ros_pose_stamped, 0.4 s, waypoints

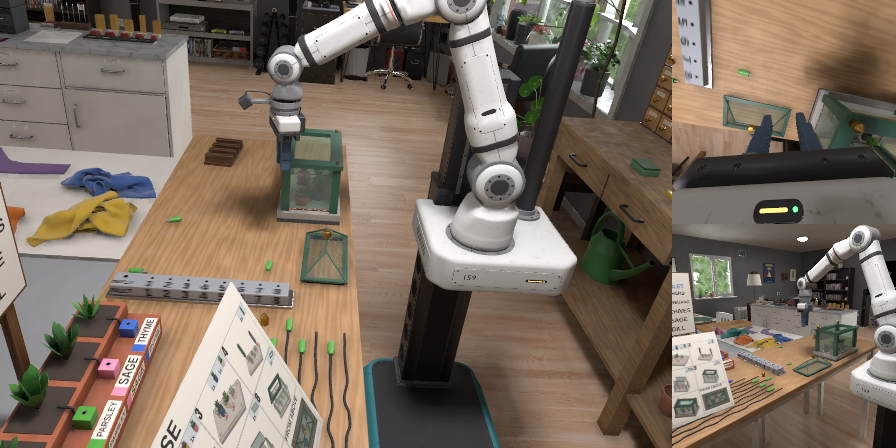R 11 -484 223, -1 0 -100, -96 -28 1, 32. Base. Camera 1162 -420 733, -86 5 -50, 2 100 8
pose: {position: {x: 0.0106, y: -0.4836, z: 0.2230}, orientation: {x: 0.800, y: -0.600, z: -0.004, w: 0.004}}
gripper: {position: 0.0316}
base: {forward: 0.0000, left: 0.0000, turn_left: 0.000}

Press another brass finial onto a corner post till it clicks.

pose: {position: {x: 0.1503, y: -0.4872, z: 0.1667}, orientation: {x: 0.807, y: -0.591, z: 0.000, w: 0.002}}
